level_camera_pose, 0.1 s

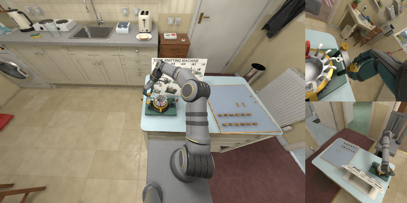R -28 576 485, 0 100 0, -86 0 -51, 22, tips 12 23 104, 20 57 105, 5 56 105. Base. Camera 699, 0 81 58, 100 0 0
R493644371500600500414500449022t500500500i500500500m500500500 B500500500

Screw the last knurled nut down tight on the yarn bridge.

R493644371500600500401500511006t502512497i499492498m500494498
